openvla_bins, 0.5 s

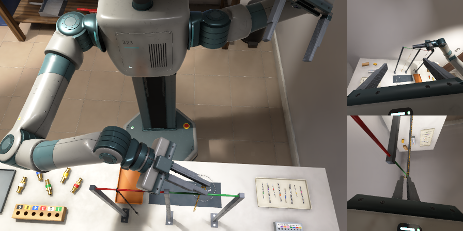R 77 187 676, 84 46 30, 33 -86 40, 12. L 305 -182 691, -35 94 5, -90 -32 -29, 128. Camera 1247, 0 -48 -88

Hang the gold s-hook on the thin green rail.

128 132 129 128 128 128 16 128 128 128 128 128 128 255
